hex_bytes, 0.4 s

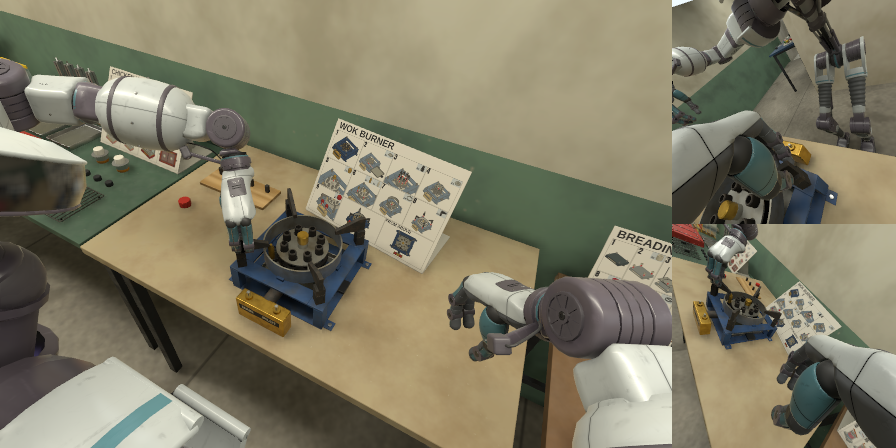R 255 527 319, 0 100 -1, -13 1 99, 36, tips 21 30 153, 34 86 154, 9 87 154. L -180 615 595, 3 100 -1, -34 2 94, 4, tips 21 -45 153, 34 -69 154, 9 -70 154. Base. Camera 768, 4 68 74, 100 -6 0

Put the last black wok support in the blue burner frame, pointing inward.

800800800800800800B22800800800800800800800800800800800800800800800EF07DA90285081676D82F80B783833800800800
